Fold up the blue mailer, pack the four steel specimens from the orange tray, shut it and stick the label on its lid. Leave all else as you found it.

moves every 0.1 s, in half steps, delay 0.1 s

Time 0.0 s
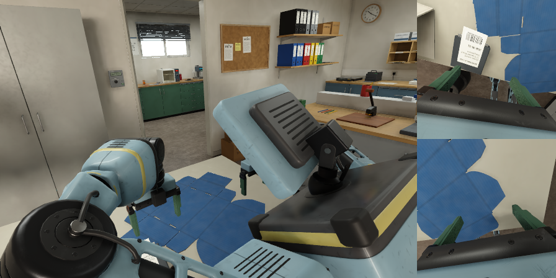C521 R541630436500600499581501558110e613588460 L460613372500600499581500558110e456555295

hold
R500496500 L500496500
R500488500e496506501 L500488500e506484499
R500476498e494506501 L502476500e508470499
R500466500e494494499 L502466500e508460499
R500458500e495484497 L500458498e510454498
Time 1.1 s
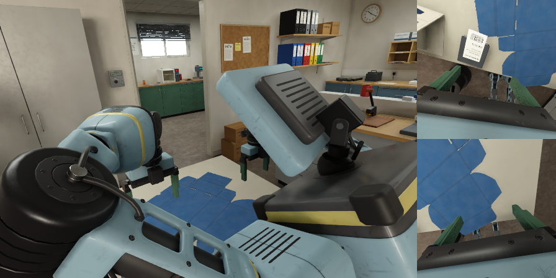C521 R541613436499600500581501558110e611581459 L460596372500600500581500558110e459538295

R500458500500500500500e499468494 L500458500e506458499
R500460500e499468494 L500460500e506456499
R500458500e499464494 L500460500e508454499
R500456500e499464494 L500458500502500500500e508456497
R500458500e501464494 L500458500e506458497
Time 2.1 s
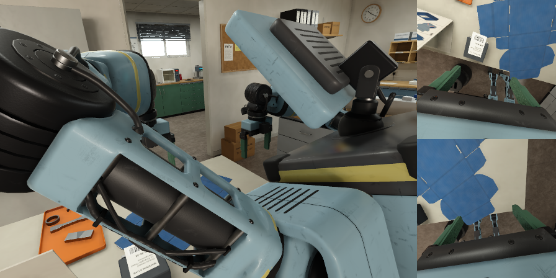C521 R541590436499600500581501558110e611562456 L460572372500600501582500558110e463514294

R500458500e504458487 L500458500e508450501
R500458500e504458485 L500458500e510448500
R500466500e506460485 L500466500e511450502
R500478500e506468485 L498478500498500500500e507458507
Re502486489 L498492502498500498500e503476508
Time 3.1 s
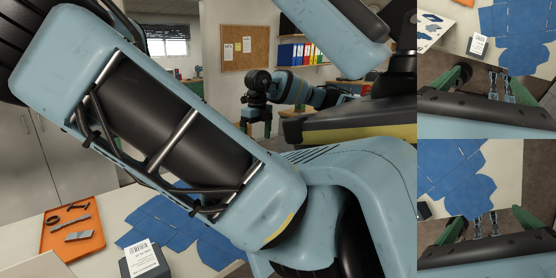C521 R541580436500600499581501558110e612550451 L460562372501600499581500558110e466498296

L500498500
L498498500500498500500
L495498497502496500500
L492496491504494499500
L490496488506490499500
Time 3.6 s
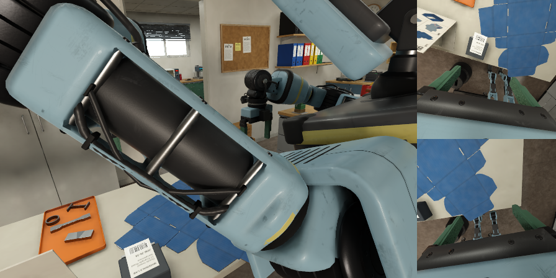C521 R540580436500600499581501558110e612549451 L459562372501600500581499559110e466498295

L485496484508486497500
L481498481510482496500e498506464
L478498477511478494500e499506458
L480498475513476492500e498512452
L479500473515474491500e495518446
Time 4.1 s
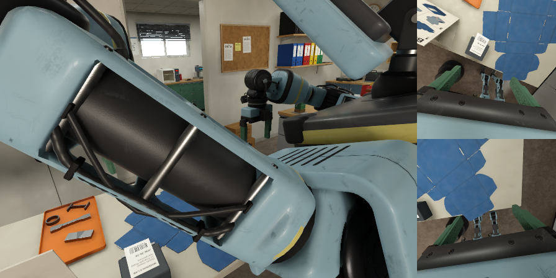C521 R541580436500600499581501558110e612549451 L454561367504599510569490572110e465500286

L477504471516472489500e494524442
L479504473518470487500e496528440
L483510474520468484500e494538440
L486512476521468482500e496544438
L490514479523468478500e494550440
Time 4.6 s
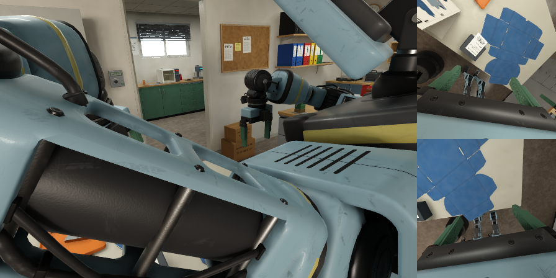C521 R540580436500600499581501558110e612549451 L449563359511595529544470584110e463507271

L498518486522468474500
L503520495524468472500
L513524504523470468500
L520520513525474465500e490576465
L530518521524478461500e489580473
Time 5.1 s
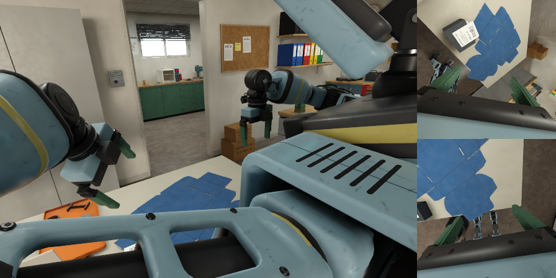C521 R540580436500600499581501558110e612549451 L450568358523582553507444583110e461525256

L538518530522482460500e485586484
L545514537520488462500e483588497
L549510540518494464500e483584509
L554508542515500467500e483582519
L553504540510506476500e481572532
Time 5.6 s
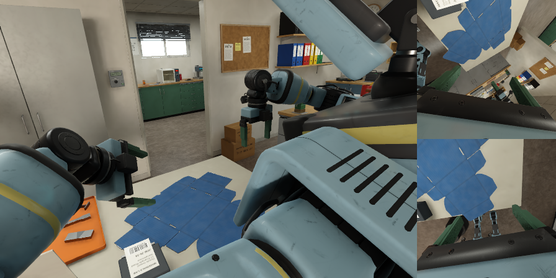C521 R541580436500600499581501558110e612549451 L462572367540558570475433570110e457548253

L553508536507514483500e480564540
L550506532505518493500e481552546
L545512529500522500500e480542552
L541512526499526508500e481532556
L536516522498528514500e482522560
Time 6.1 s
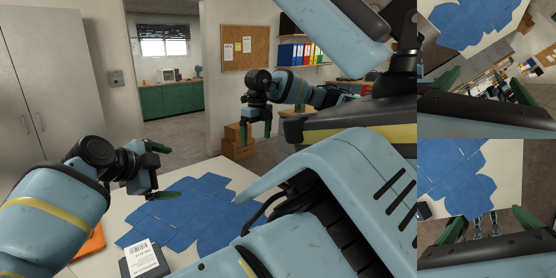C521 R541580436500600499581501558110e612549451 L475574376556551565480433571110e452564264

R500500500 L532516521497530517500e482512562
L530514519495530521500e482504564
L529512517494530523500e485496565
L527512516492530526500e487490565
L523510516493530528500e489480565
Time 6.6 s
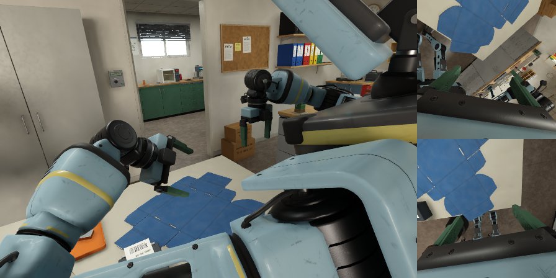C521 R541580436500600499581501558110e612549451 L484578381561565545513435575110e447567281

L519510515493528528500e490476562
L516506513493526530500e494472560
L512504512491524530500e498466557
L506498509491524530500e499460555
L501498508491522530500e500460551
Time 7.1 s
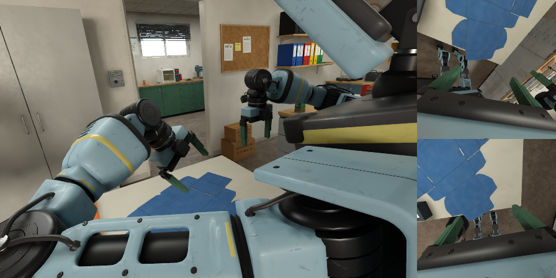C521 R540579436500600499581501558110e612549451 L488580385550583525548449572110e445560298

L497498509491518530500e504460548
L495492507491516530500e505458540
L492492503491516530500e506458535
L490492504491514528500e508460533
L489486504492512526500e511456531
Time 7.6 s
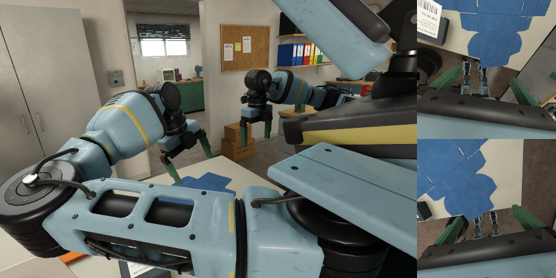C521 R541580436500600499581501558110e612550451 L487579387528596510571472565110e446549311

L488488502494510523500e510462525
L488490502494508523500e510468521
L490490502493506519500e509472519
L490486502495504517500e509474515
L492490499496504515500e508478513
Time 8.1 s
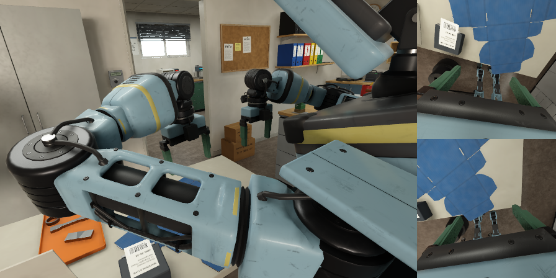C521 R540579436500600499581501558110e612549451 L484576387508600503580492560110e448539317

L494492499498504511500e505484507
L494494501497502507500e505486505
L496498501497500505500
hold
hold
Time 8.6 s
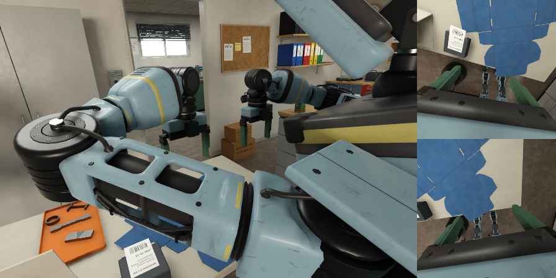C521 R540579436500600499581501558110e612549451 L482574387500600500581500558110e450535319

hold
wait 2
R497500496498502500500
R496502490496504503500
R493504485493504505500
R491504481489506506500e504500501
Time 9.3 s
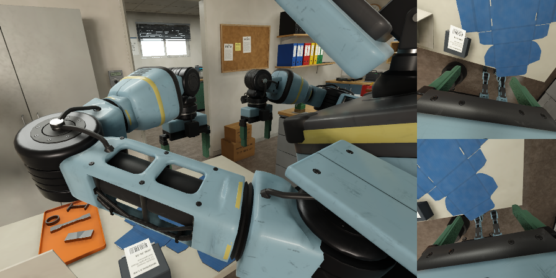C521 R540580435499600498582502557110e612549451 L483574387500600500581500558110e450535319

R488504476485510507500e504496501
R485502470481514507500e504496501
R483502462477516508500e506498501
R483500458473518509500e506500501
R480496455469522507500e509500503
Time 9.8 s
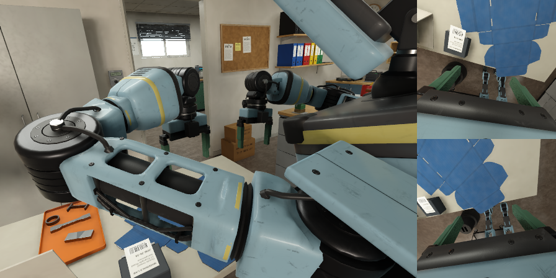C521 R537581429493599485586514548110e613549451 L483574387500600500581500558110e450535319

R478494451465524508500e509500503
R475486447463528506500e509500503
R474480444458532505500e510498500
R472476444454534502500e512500502
R469466448449538500500e512500502
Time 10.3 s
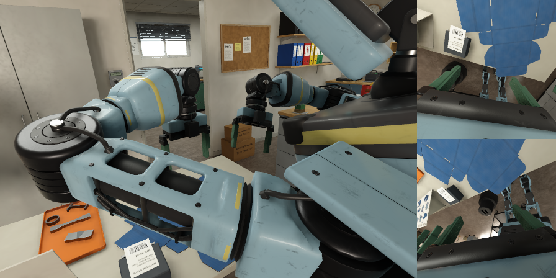C521 R530578413479587455594531516110e615549451 L483574387500600500581500558110e450535320

R468462453444542495500e515504504
R464452457440546494500e514500502
R462448468436546491500e514502502
R458440479431550485500e514502502
R454440494428552482500e517502503
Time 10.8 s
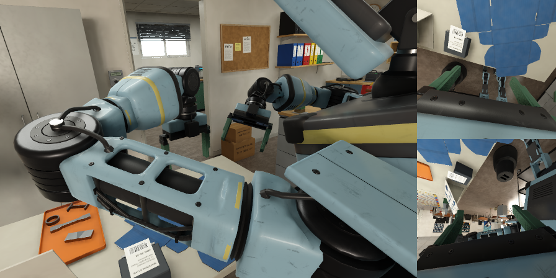C521 R522568402460561431592523468110e619549452 L483574387500600500581500558110e450535319

R453438508423552479500e517500503
R453442524421552475500e516502501
R452446541418554473500e516502501
R453458559416554472500e518502501
R455472579411556468500e519504503
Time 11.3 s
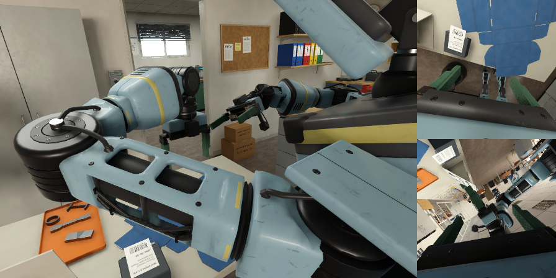C521 R508550405430516431559459430110e623548452 L483574387500600500581500558110e450535319

R459482594409558467500e518500501
R467504603409558467500e516502501
R476510608410556471500
R485516602410554473500
R491500589413552478500
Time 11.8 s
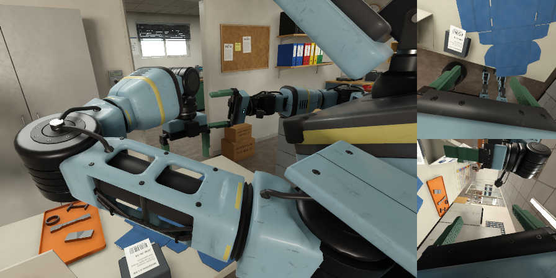C521 R498547431404499472508403476110e627549453 L483574387500600500581500558110e450535320

R496484570418548483500
R501482553420546485500e496484499
R509494541422542483500e496488499
R519514539422542481500e498488498
R529534540423544479500
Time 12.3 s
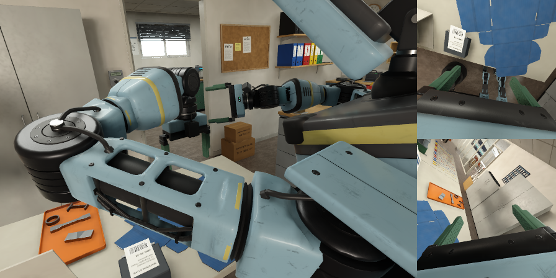C521 R498546449402512512496415553110e628545453 L482574387500600500581500558110e450535320

R541552536427546474500
R552562530430546471500
R560564518436546470500
R566566509438546470500e510488498
R571562500444544469500e510486498
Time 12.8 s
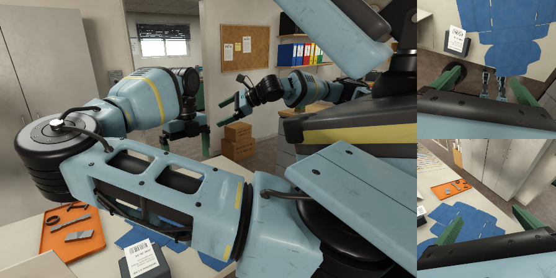C521 R508558457417547530512462592110e629543452 L482574387500600500581500558110e450535320

R574558494448542468500e510490498
R577556485452542468500
R578546481458540469500
R577540477464536468500
R573530475466534469500
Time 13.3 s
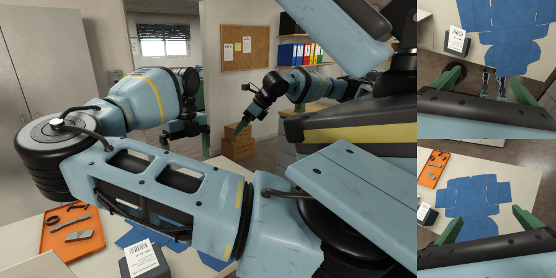C521 R530575454451584524548503588110e632541452 L483574387500600500581500558110e450535319

R568524472471530470500
R564518473475526472500
R559512476479524473500
R551506479484520476500
R545504480486516478500
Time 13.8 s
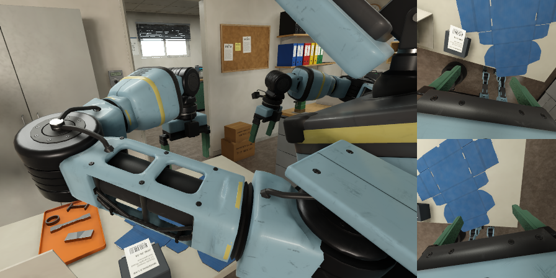C521 R549581447481598510572507569110e634540452 L483574387500600500581500558110e450535319

R540502483487514482500
R532500486489512486500
R525500490494508487500
R517500491496506490500
R509498494497504494500
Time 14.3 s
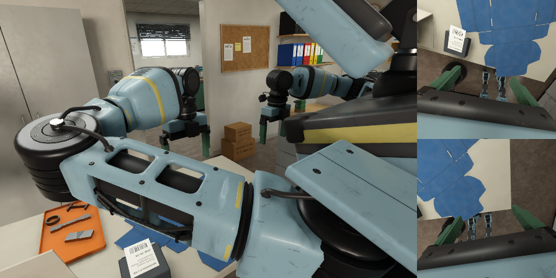C521 R559582443498600501581501559110e635539451 L483574387500600500581500558110e450535319

hold
R500500500
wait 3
B500499500
B499498501
B499495503
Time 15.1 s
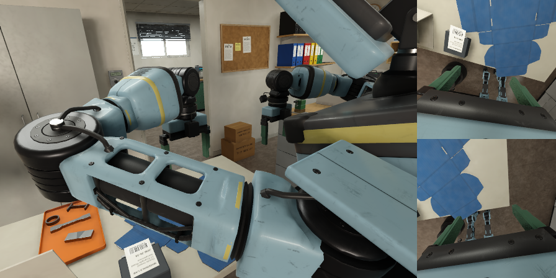C521 R560582442500600500582500558110e635539451 L483574387500600500581500558110e450535320

B498493504
B497491504
B497489505
B497487507
B496485508
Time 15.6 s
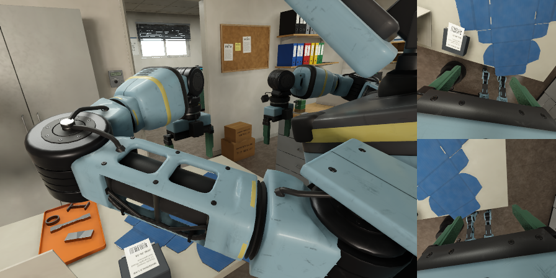C521 R562582443500600500581500559110e638539454 L486574387500600500581500559110e454535319

B495483509
B495481510
B495479511
B494477511
B493476512
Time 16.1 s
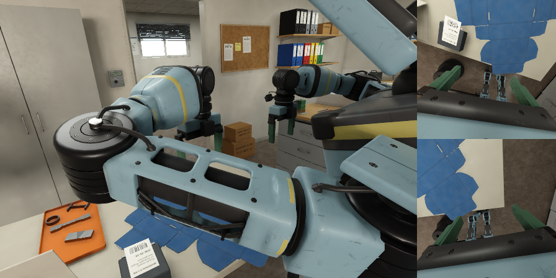C521 R567582446500600500579500562110e642539459 L492574387500600500579500562110e464535318

B493474513
B493472514
B492471515
L500500502 B492470516
B492468516
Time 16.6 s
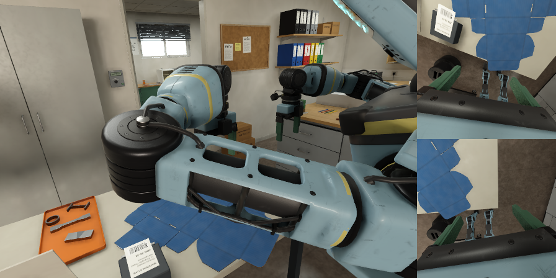C521 R575582450500600500575500566110e649539467 L504574388500600500575500566110e478535317

B491467517
B491466518
B491464518
B491463518
B490463519
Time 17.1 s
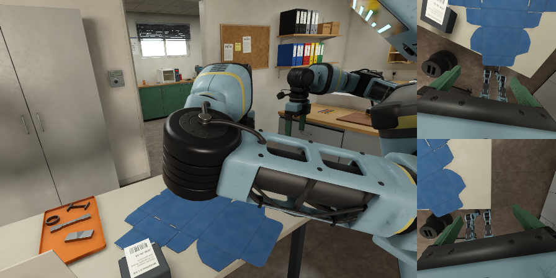C521 R585582456500600500571500571110e658539478 L517574389500600500571500571110e497535317

B490462520
B490461520
B490461520
B490460520
B490459521
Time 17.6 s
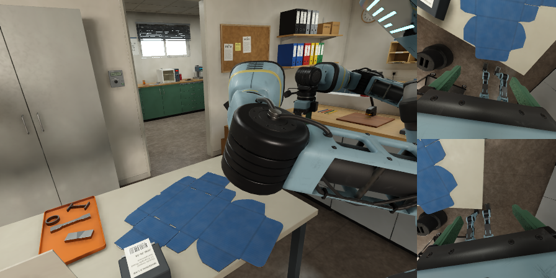C521 R594582463500600500566500575110e666539491 L531574392500600500566500575110e518535319

B489459521
B489460521
B490460520
B490459521
B490459521
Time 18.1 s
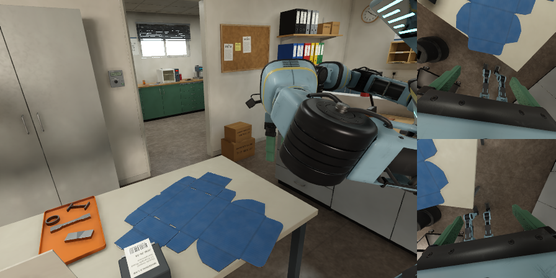C521 R606581473500600500559500581110e674539506 L549574397500600500559500581110e540535322

B489460520
B489461520
B490461520
B490462520
B490462519
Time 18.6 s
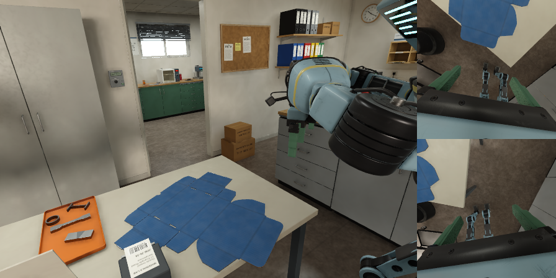C521 R615581483500600500553500585110e681539521 L565574402500600500552500585110e561535327

B491463519
B491464518
B491466518
B491466517
B492467517
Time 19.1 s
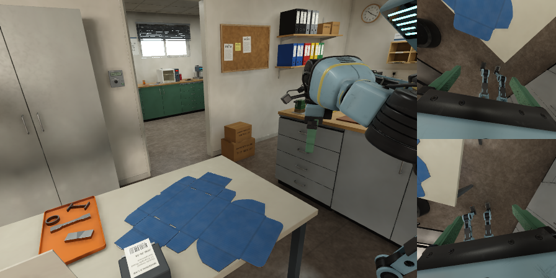C521 R623582493500600500547500589110e686539535 L578574409500600500546500589110e580535333

B492469516
B492471515
B492472514
B493473513
B494475513
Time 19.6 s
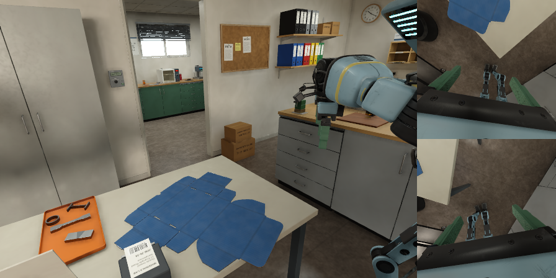C521 R629582501500600500541500591110e689539547 L589574414500600500541500591110e596535339

B494477512
B494479511
B495481510
B495483509
B496485508
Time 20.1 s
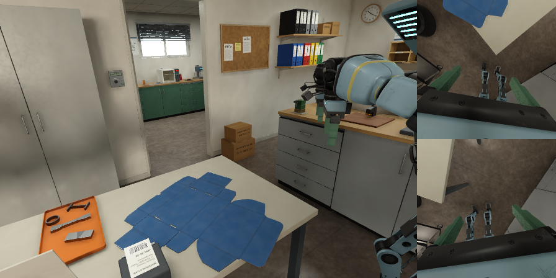C521 R632582507500600500537500593110e691539556 L597574419500600500537500593110e607535344

B496486507
B497488505
B497491504
B498493504
B499495503
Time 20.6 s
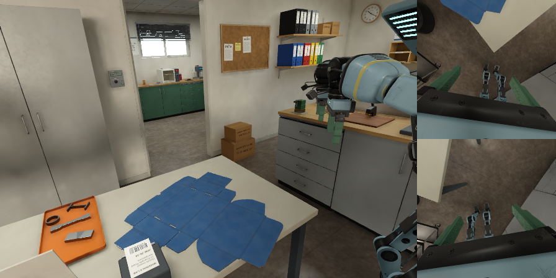C521 R635582511500600500535500594110e692539561 L602574422500600500535500594110e613535347

B499497502
hold
hold
hold
hold
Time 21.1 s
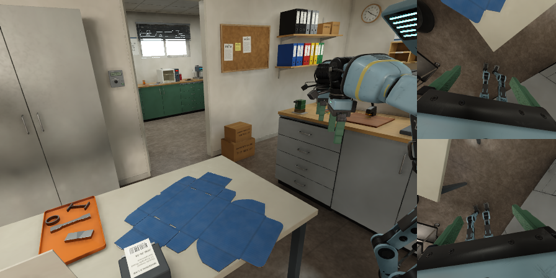C521 R636582511500600500534500594110e692539562 L603574422500600500534500594110e615535348

hold
hold
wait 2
B501499501
B502496503
B502494506
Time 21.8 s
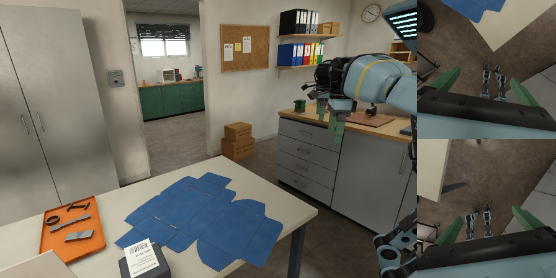C521 R635582511500600500534500594110e692539562 L603574422500600500534500594110e615535348

B503492508
B505490509
B506487511
B506485514
B507483516
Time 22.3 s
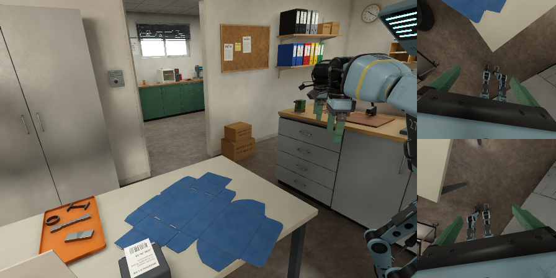C521 R633581514500600500531500595110e688539566 L603574424500600500531500595110e617535350

B508481517
B509479518
B510478521
B511476523
B512474524
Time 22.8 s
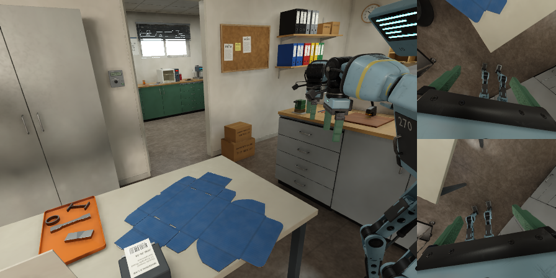C521 R626582519500600500525500597110e677539575 L602574427500600500524500597110e622535354

B513472525
B514471527
B514469528
B514468530
B515467531
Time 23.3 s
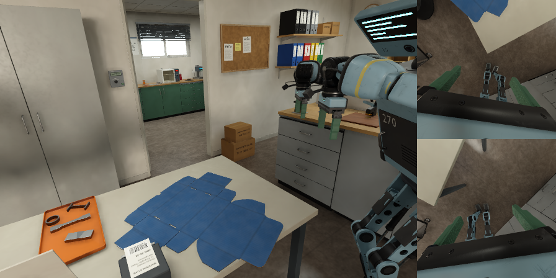C521 R616582526500600500515500599110e661539587 L601574432500600500515500599110e628535362

B516465532
B517464533
B517464534
B517463534
B517462535
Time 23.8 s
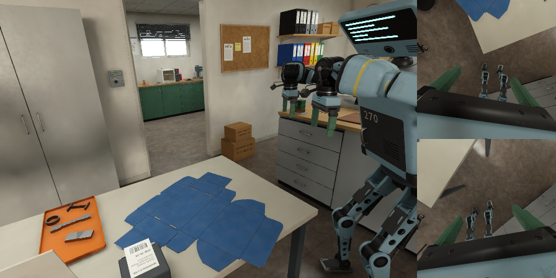C521 R602582533500600500503500600110e640539599 L599574439500600500502500600110e634535371

B518461535
B518461536
B518461537
B518461537
B519460537
